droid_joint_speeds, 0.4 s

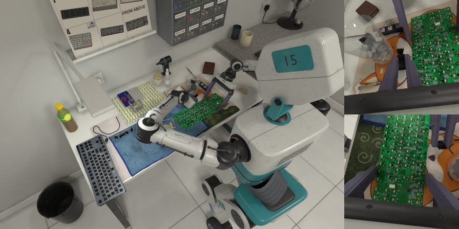R joints 84 35 -87 93 -74 66 -44, 472 -27 16, -7 51 -86, 99 13 0, 119. L joints 103 48 -116 106 104 -26 -33, 535 71 43, 35 -64 -68, -94 -24 -26, 16. Torso joints 195. Base. Camera -220 591 1021, 56 -28 -78, -46 -89 -1

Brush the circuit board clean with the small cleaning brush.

[0.00, 0.00, 0.00, 0.00, 0.00, 0.00, 0.00, 0.12, -0.05, -0.01, 0.09, -0.05, 0.20, -0.14, -0.11, 0.94, 0.000, 0.000, 0.000, 0.000]
